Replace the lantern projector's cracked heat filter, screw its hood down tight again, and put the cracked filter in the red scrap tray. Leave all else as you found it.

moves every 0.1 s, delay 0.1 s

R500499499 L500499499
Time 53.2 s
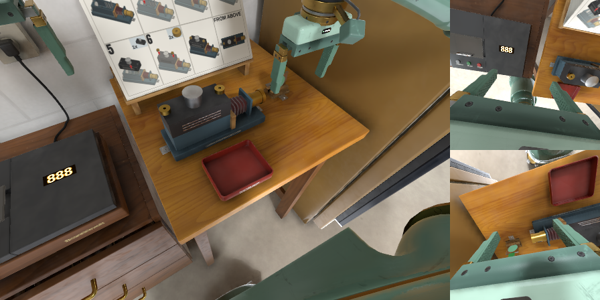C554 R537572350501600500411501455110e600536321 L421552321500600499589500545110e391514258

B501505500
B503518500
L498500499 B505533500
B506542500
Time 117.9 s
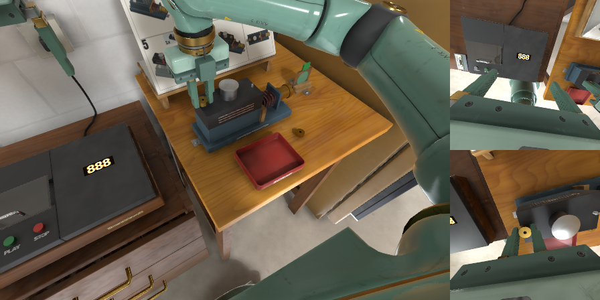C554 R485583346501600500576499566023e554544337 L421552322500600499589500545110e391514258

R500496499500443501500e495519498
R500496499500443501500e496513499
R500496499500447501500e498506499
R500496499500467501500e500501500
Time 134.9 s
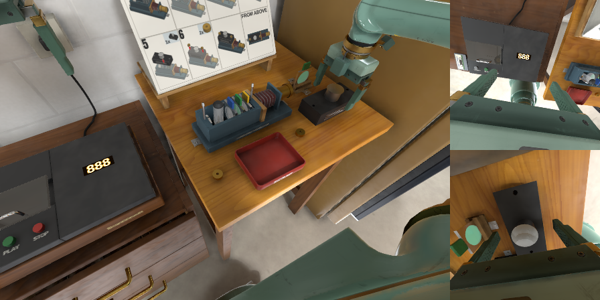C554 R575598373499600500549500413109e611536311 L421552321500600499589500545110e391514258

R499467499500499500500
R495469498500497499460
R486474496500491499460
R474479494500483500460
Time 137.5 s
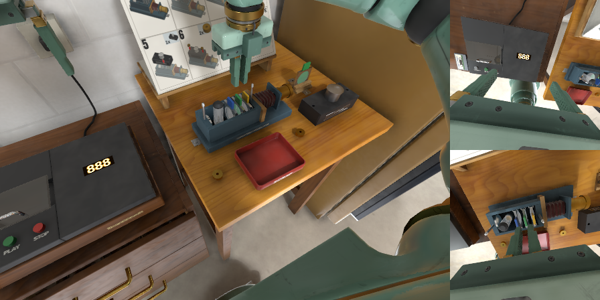C554 R506578358500600501587499549012e574531334 L421552321500600499589500545110e391514258

R501520499
R501524500500500501500
R500523500
R500518499
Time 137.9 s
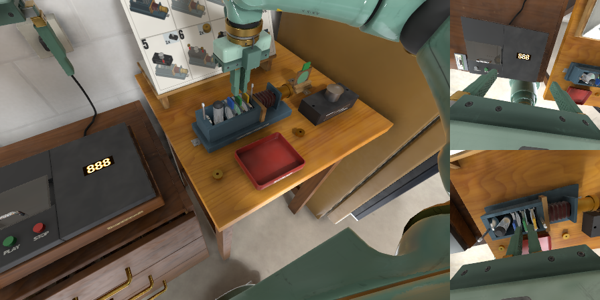C554 R506587358500600500587500549012e574537334 L421552321500600499589500545110e391514258

R500512499
R500507499
hold
hold
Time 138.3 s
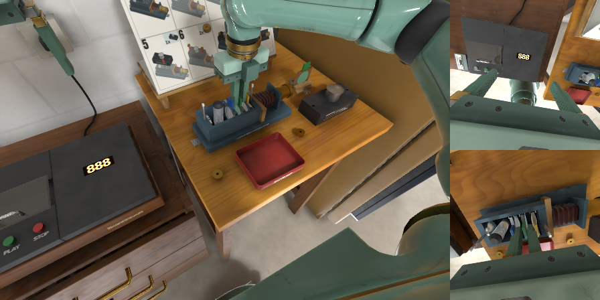C554 R506592358500600500587500549012e574539334 L421552321500600499589500545110e391514258

R500499500500499500488
hold
hold
hold
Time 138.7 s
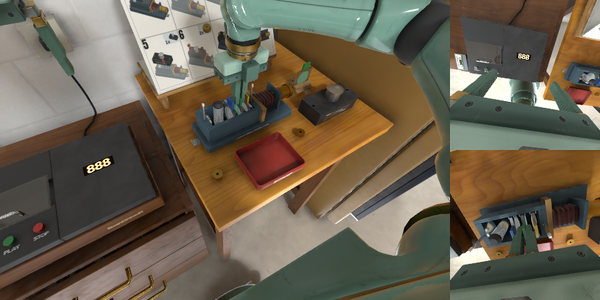C554 R506592358500600500587500550004e574539334 L421552321500600499589500545110e391514258

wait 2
R500497499
R501492499e500492500
R501485499
R500479499
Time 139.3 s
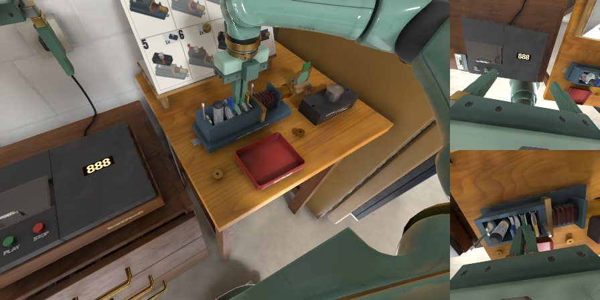C554 R506590358500600500587500550004e575536334 L421552321500600499589500545110e391514258

R500475499
R500471499
R500470499
R500470499
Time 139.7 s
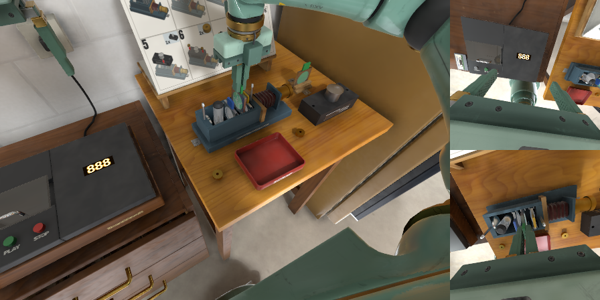C554 R506579358499600501587500550004e574530334 L421552321500600499589500545110e391514258

R501471500
R501472499500500499500
R502476495501500497500
R505482489503501494500
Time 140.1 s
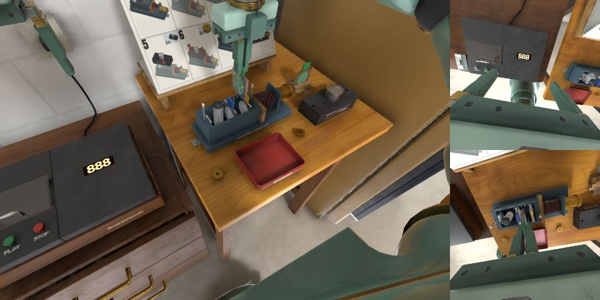C554 R506567358500600501587500550004e573523333 L421552321500600499589500545110e391514258

R509495480506501489500
R512508472509500484500
R515521467510500481500
R516530465512500478500
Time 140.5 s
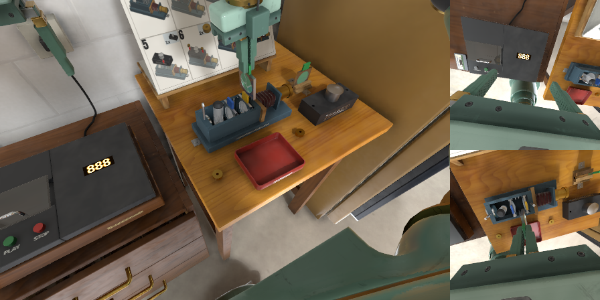C554 R510567349518598511585479548004e571517332 L421552321500600499589500545110e391514259

R516535465512500477500
R515535466512500477500
R516536466513501477500
R515533468513500478500
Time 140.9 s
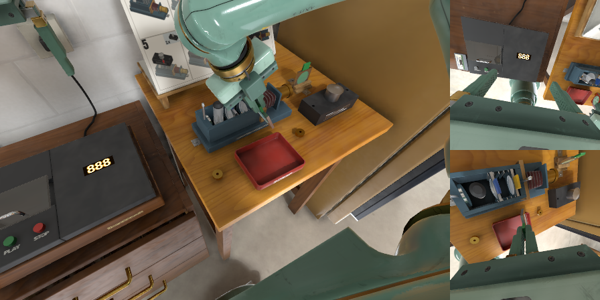C554 R517582334549583528572444541004e553513333 L421552321500600499589501545110e391514258

R512528473510500482500
R509524479507500486500
R506517486504500492500
R503509493502500497500
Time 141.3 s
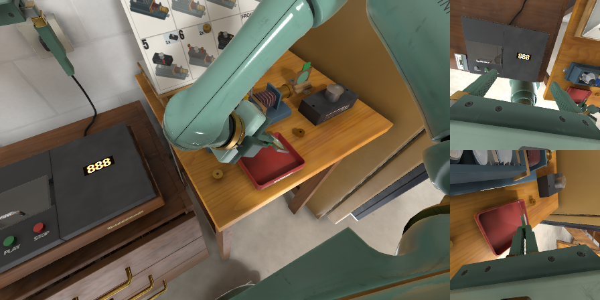C554 R522594324567563538555422531004e533515332 L421552321500600499589500545110e391514259

R501504497
hold
hold
hold
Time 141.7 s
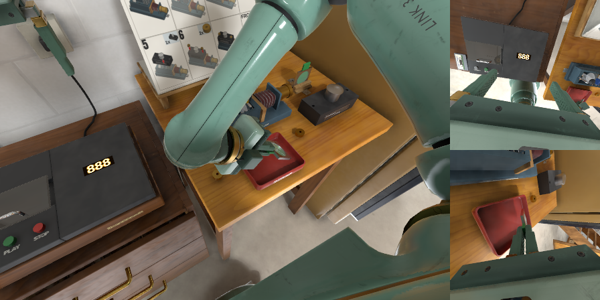C554 R522595323568562539554422531004e532516332 L421552321500600499589500545110e391514258

R500502499
R500506499
R500509500
R501511500
R501512499
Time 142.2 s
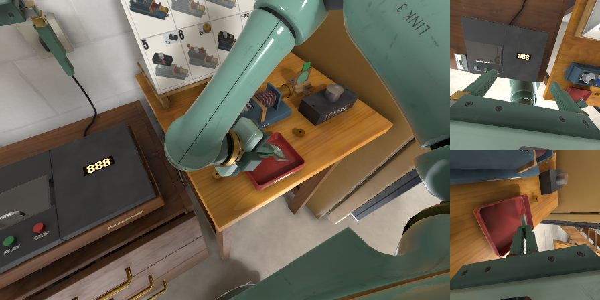C554 R522598323568562539554421531004e531520332 L421552321500600499589500545110e391514258

R500511499
R500507499
R500503500500500500523
R500501500
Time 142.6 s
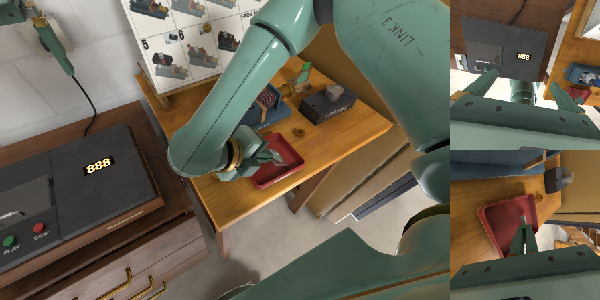C554 R522602323568562539554421531004e530523333 L421552321500600499589500545110e391514258

hold
hold
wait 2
R499498498
R497496497
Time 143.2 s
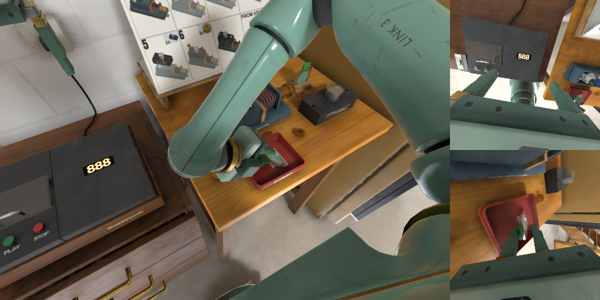C554 R522603323568562539554421531027e530523333 L421552321500600499589500545110e391514258

R494492497500501500500
R493489499500503501500
R499487507498507504500
R507486517497512507500
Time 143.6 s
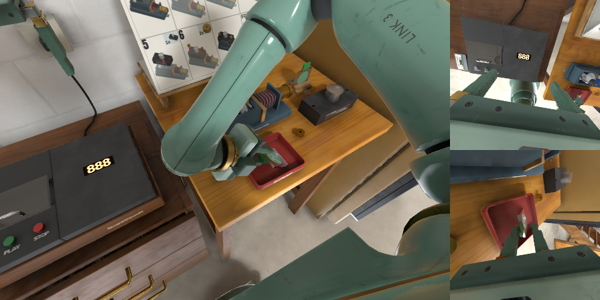C554 R519599323569563537556422529027e532519332 L421552321500600499589500545110e391514259

R517486529496517510500
R522487537496521513500e569500507
R524487540497522514500
R525486541498522514500
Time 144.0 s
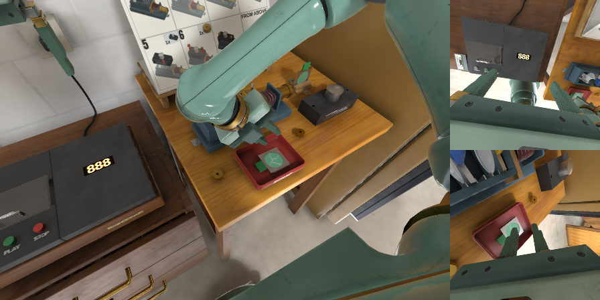C554 R527593336564576514574435516027e558518334 L421552321500600499589500545110e391514258

R524485542499522514500
R524486543500522514500
R524488544502522514500
R524490545503522514500
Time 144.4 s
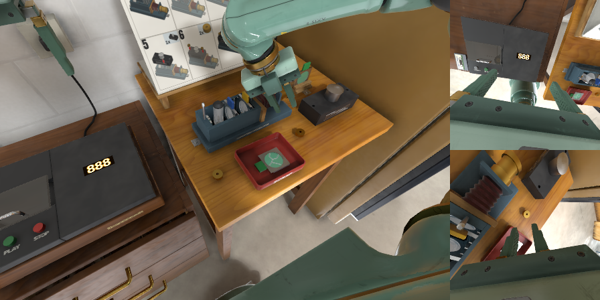C554 R537588354547588494587452490027e577520331 L421552321500600499589500545110e391514258

R524492546505522514500
R523494546506522514500
R523495547507522513500
R523495549508522513500
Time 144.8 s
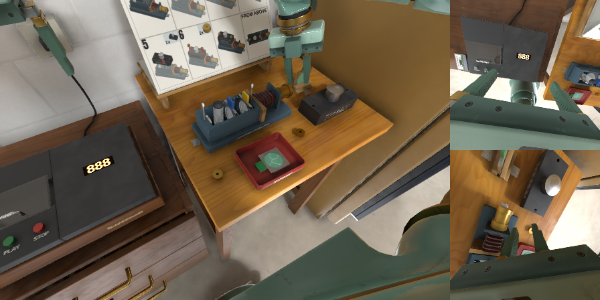C554 R548585373524596488586473458027e585524329 L421552321500600499589500545110e391514258

R522495549509522512500
R522496547509521510500
R519499540509517508500
R514502531508513506500
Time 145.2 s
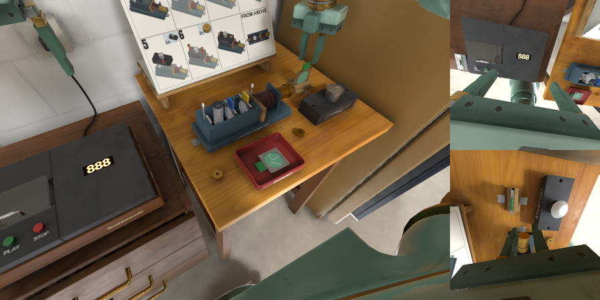C554 R558583393505600494571492430027e583527330 L421552321500600499589500545110e391514258

R507503518505508503500
R501503508503504501500
R498502502
hold
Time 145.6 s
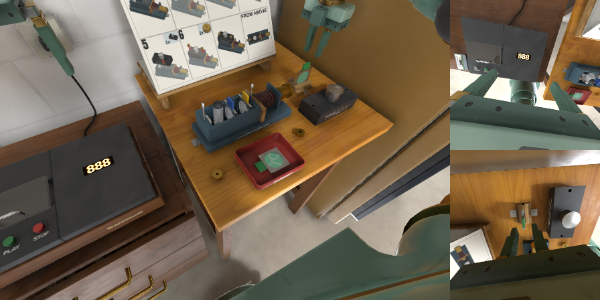C554 R562584400500600500563500423027e582529331 L421552321500600499589500545110e391514258

hold
hold
hold
R500504500500503500500
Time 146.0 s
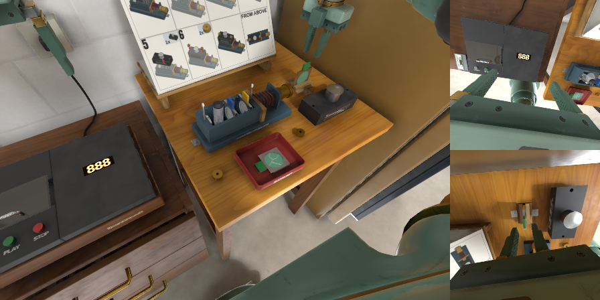C554 R562585400500600500563500423027e582529331 L421552321500600499589500545110e391514258

R500509500500506500500
R500514500500508500500
R499518500500509500500
R499519500500508500500
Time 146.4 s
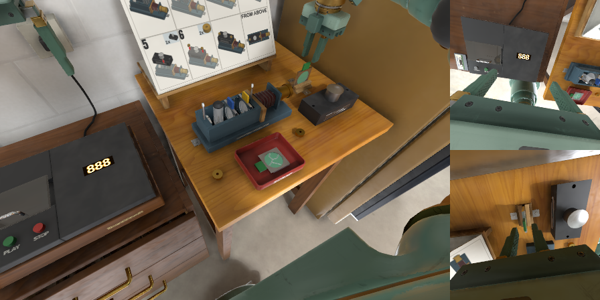C554 R561590401500600500554500416027e581531331 L421552321500600499589500545110e391514258

R500517500500506500500
R501512500
R501506499
hold
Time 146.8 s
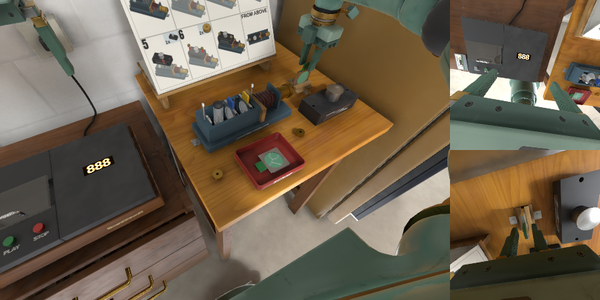C554 R561596401500600500550500413027e581534331 L421552321500600499589500545110e391514258

R500500499
hold
R500499500500500500472
hold
R500499499
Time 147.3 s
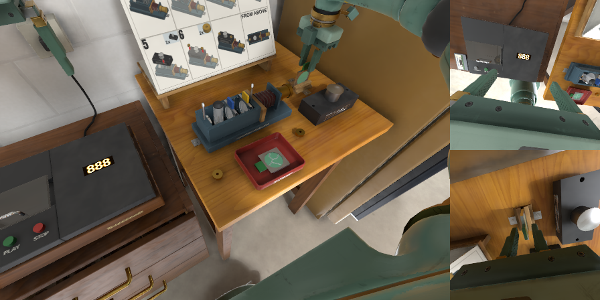C554 R561596401500600500550500413005e581534332 L421552321500600499589500545110e391514258

hold
hold
hold
R500496500e499496500
R500491500e500493498
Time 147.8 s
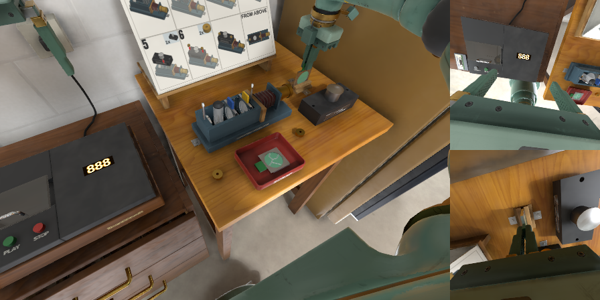C554 R561596401500600500550500413004e581533331 L421552321500600499589500545110e391514258

R500483499e501491499
R500476498
R497471497500498500500
R494470495500495500500
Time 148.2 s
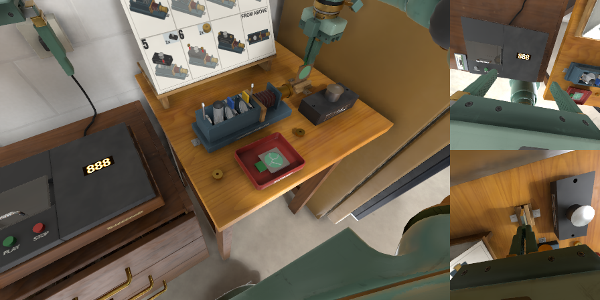C554 R561588400500600500550500413004e582529331 L421552321500600499589500545110e391514258

R486472488500488500500
R477476481500480500500
R468480474500474500500
R462482470499470500500e505489495
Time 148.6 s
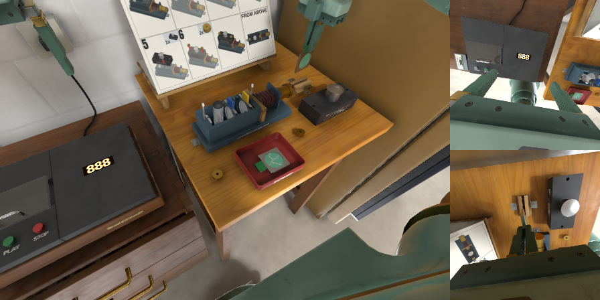C554 R554577395500600501568500427004e585525329 L421552321500600499589500545110e391514258

R460483468499468500500
R460483467499467500500
R460484467499466500500
R460484468499467500500
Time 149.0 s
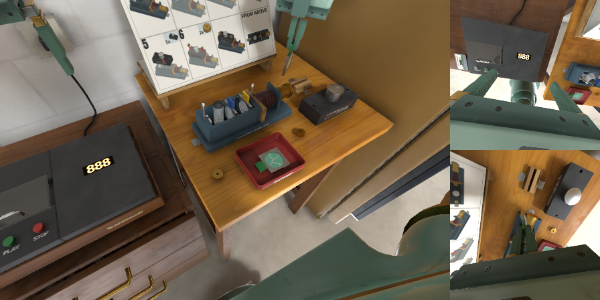C554 R537570382500600501594500466004e585521328 L421552321500600499589500545110e391514258

R460484468500467500500
R460484467500467500500
R461484468499468500500
R462487469499469500500e481491505
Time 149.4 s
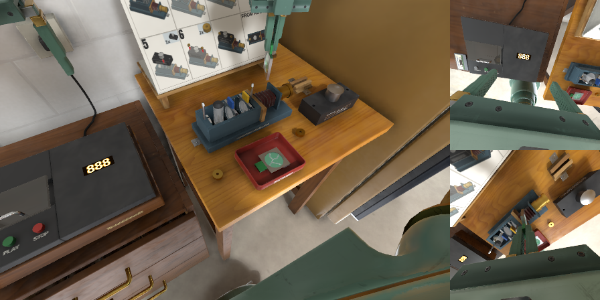C554 R520563368501600501599499513004e579518330 L421552321500600499589501545110e391514258

R468496474499473501500e484496504
R476507481499480501500
R486521488500488501500
R493531495500495500500
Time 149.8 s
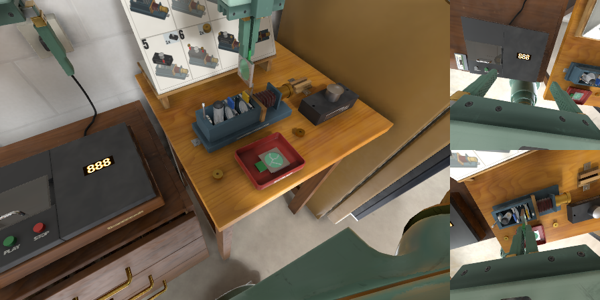C554 R507564359500600500588500547004e573519332 L421552321500600499589500545110e391514259

R498531498
R500526499
R501517499
R501508499
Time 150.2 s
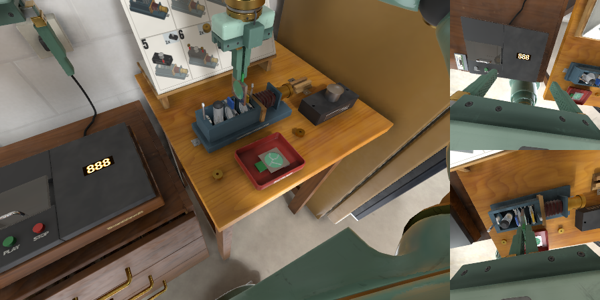C554 R506576358500600500587500549004e574525333 L421552321500600499589500545110e391514258

R500502500
R500500500
hold
hold
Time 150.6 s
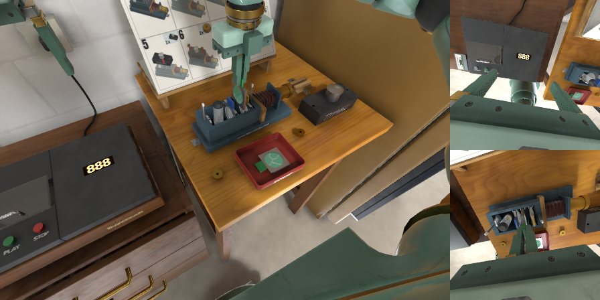C554 R506578358500600500587500549004e574526333 L421552321500600499589500545110e391514258

hold
R500500498
R501501497
R501502498
R501502499
R500503499
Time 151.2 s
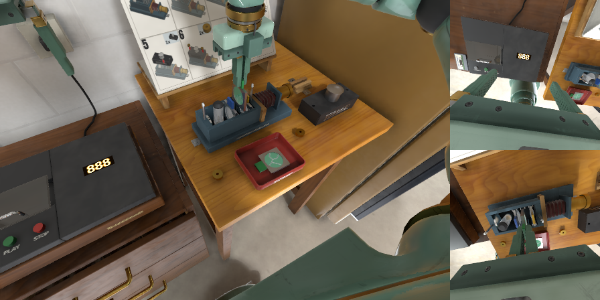C554 R506579358500600500587500549004e574526333 L421552321500600499589500545110e391514258

R500504499
R500504499
R501504500
R501505500
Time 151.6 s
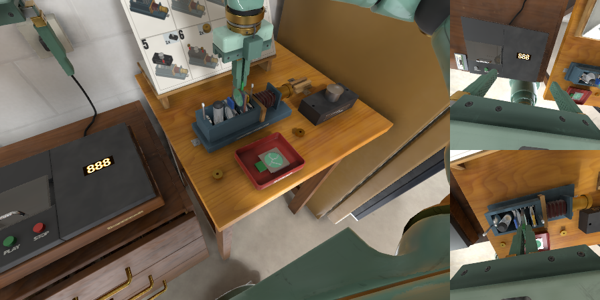C554 R506580358500600500587500549004e574527334 L421552321500600499589500545110e391514259

R500500500
hold
hold
hold
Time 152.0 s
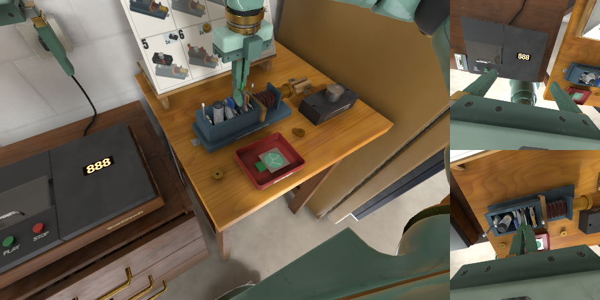C554 R506580358500600500587500549004e574527333 L421552321500600499589500545110e391514258

R501499499
hold
hold
R500500499500499500500
R500502499
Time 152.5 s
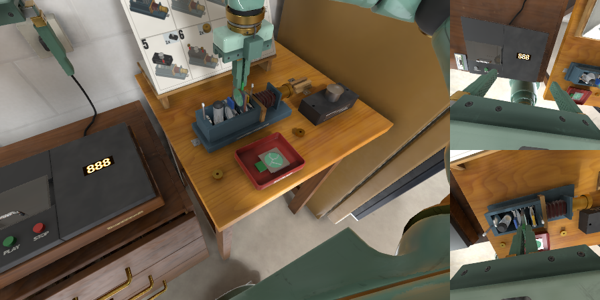C554 R506580358500600500587500550004e574527333 L421552321500600499589500545110e391514258

R500502499500500500500
R501502499
hold
hold
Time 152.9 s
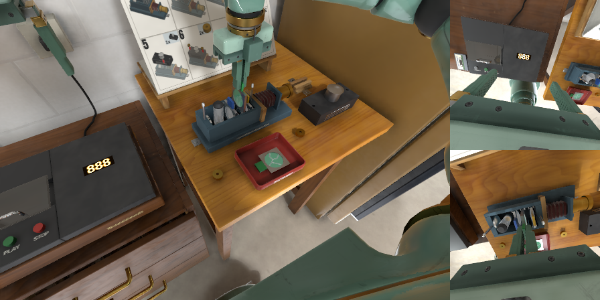C554 R506580358500600501587500550004e574528333 L421552321500600499589500545110e391514258

R500500498
R500501498
R501502498
R501502499
R501502499
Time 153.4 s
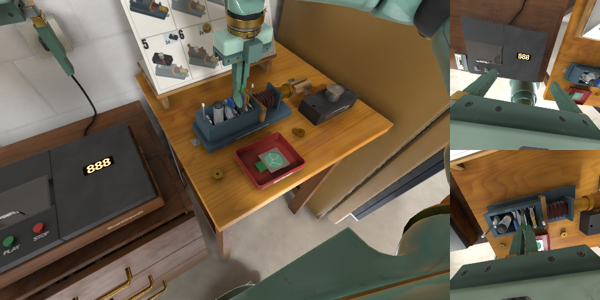C554 R507581358500600501587500550004e575528333 L421552321500600499589500545110e391514258

hold
R500500498
R500501498
hold
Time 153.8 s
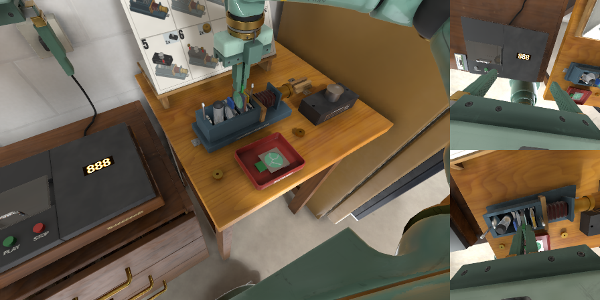C554 R506582358500600501587500550004e574528333 L421552321500600499589500545110e391514258

R501502498
R501502498
R501502498
hold
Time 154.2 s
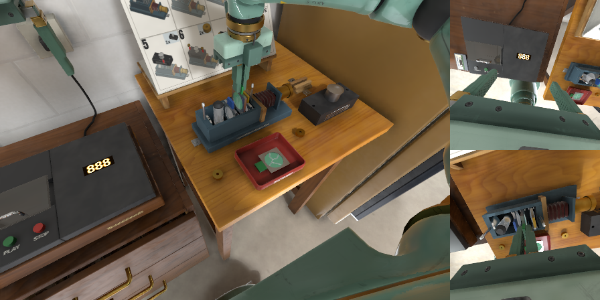C554 R506583358500600501587500550004e575529333 L421552321500600499589500545110e391514258

R500501498
hold
R501501499
R501501499
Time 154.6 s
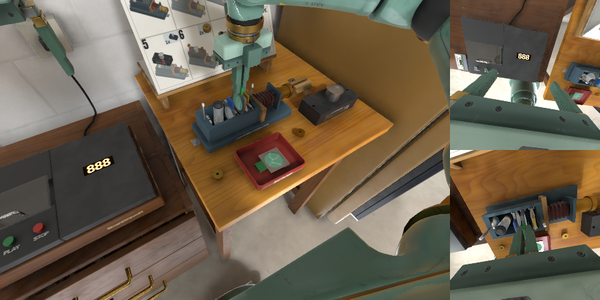C554 R506583358500600501587500550004e574529333 L421552321500600499589500545110e391514258

hold
R501501498
hold
hold
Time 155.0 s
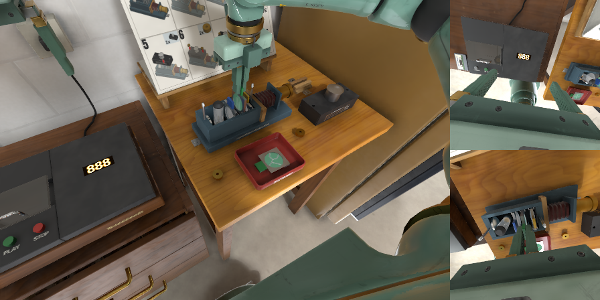C554 R507584358500600501587500550004e575529333 L421552321500600499589500545110e391514258

R500501498
hold
hold
R501500498
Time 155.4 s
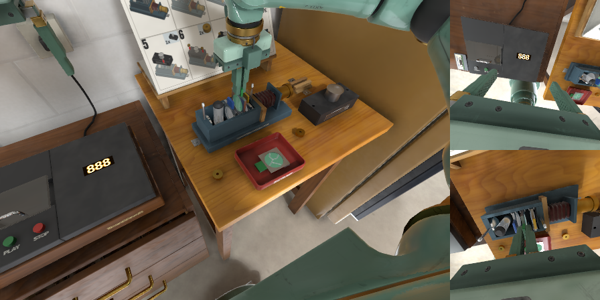C554 R506584358500600501587500550004e574530333 L421552321500600499589500545110e391514258

R501501498
hold
R501501498
hold
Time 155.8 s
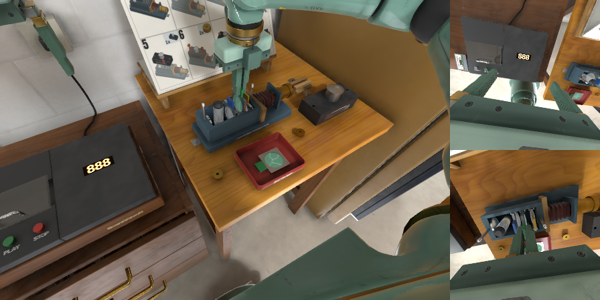C554 R507585358500600501587500550004e575530333 L421552321500600499589500545110e391514258

R500501498
R500501498
hold
R501501498
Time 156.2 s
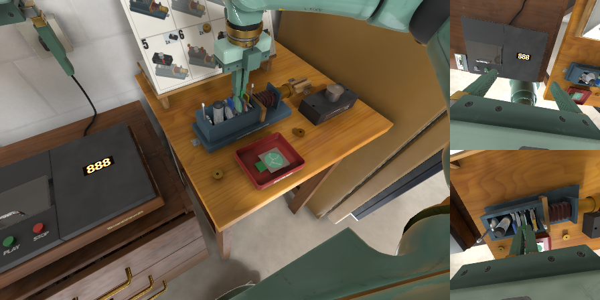C554 R506585358500600501587500550004e574530333 L421552321500600499589500545110e391514258

hold
R501501498
hold
R501501498
R501501498
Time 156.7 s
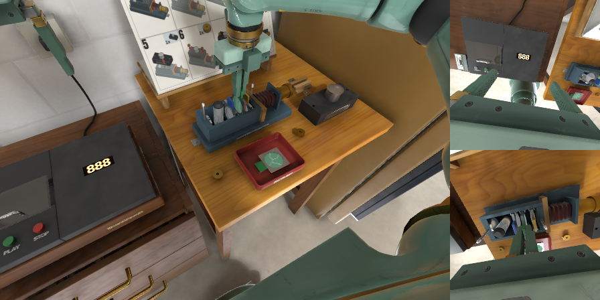C554 R506586358500600501587500550004e575531333 L421552321500600499589500545110e391514258

R501501498
R500501498
R500501498
R501501498
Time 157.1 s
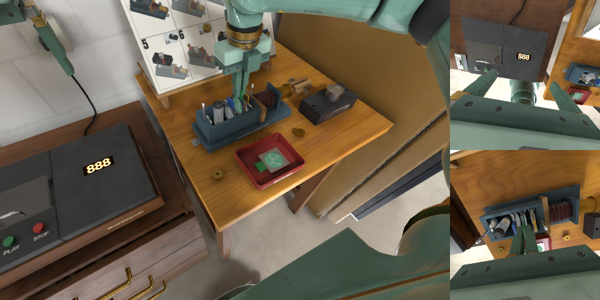C554 R506586358500600501587500550004e574531333 L421552321500600499589500545110e391514258

R501501498
hold
R501501498
hold
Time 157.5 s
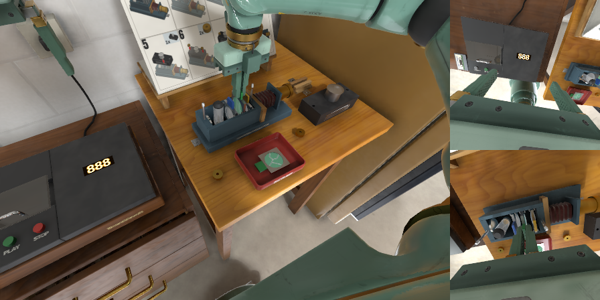C554 R506587358500600501587500550004e575531333 L421552321500600499589500545110e391514258

R501501498
hold
R501501498
hold
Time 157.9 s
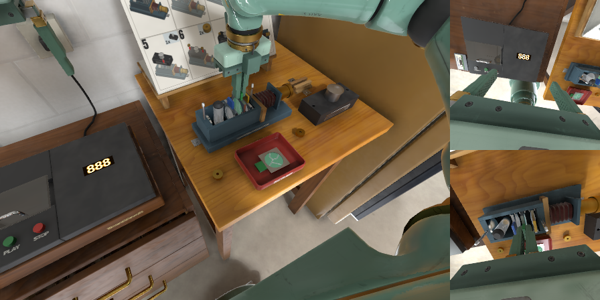C554 R506587358500600501587500550004e575531333 L421552321500600499589500545110e391514258

R500501498
hold
R501501498
hold
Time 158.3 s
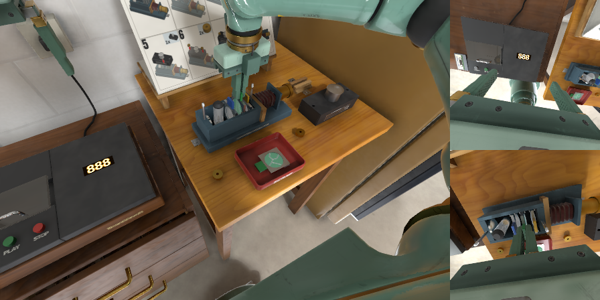C554 R506588358500600501587500550004e575532334 L421552321500600499589500545110e391514258

R501501498
hold
R500501498
hold
